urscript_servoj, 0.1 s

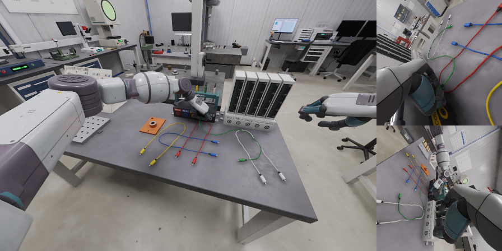R joints 63 71 -18 122 91 -60 -42, 653 -304 264, 53 2 -85, 26 95 18, 9, tips 24 37 133, 26 79 135, 8 54 93. L joints 114 36 -101 72 124 -50 -85, 875 114 30, 32 -3 -95, 17 98 2, 0, tips 29 -45 133, 28 -72 135, 9 -56 78. Torso joints 441. Base. Camera 214 22 535, 73 20 -65, 26 -96 0
servoj([1.1046, 1.2320, -0.3089, 2.1380, 1.5956, -1.0494, -0.7359]) # right
rq_move(235) # right
set_thumb([0.024, 0.037, 0.133]) # right
set_index([0.026, 0.079, 0.135]) # right
set_middle([0.008, 0.054, 0.093]) # right
servoj([1.9872, 0.6197, -1.7557, 1.2594, 2.1600, -0.8694, -1.4769]) # left
rq_move(255) # left
set_thumb([0.029, -0.045, 0.133]) # left
set_index([0.028, -0.072, 0.135]) # left
set_middle([0.009, -0.056, 0.078]) # left
set_torso([0.441])
set_base([0.000, 0.000, 0.0000])

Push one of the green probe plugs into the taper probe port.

servoj([1.1022, 1.2319, -0.3096, 2.1377, 1.5949, -1.0480, -0.7367]) # right
set_thumb([0.024, 0.037, 0.134]) # right
set_index([0.027, 0.079, 0.136]) # right
servoj([1.9991, 0.6226, -1.7743, 1.2667, 2.1718, -0.8599, -1.4717]) # left
set_thumb([0.028, -0.045, 0.133]) # left
set_base([0.000, 0.000, -0.0003])
